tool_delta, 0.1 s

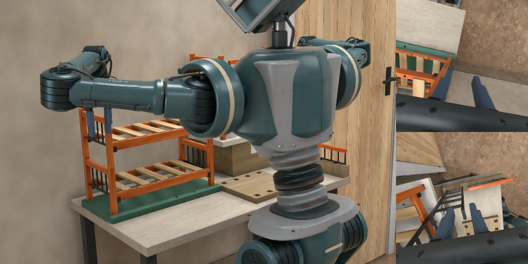R 414 352 1985, 2 100 1, 61 0 -79, 30. L -288 325 1432, -1 100 0, -79 -1 -61, 40. Base. Camera 1406, -1 23 97, 100 4 0

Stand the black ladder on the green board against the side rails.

R500500518500500500500 L500500500
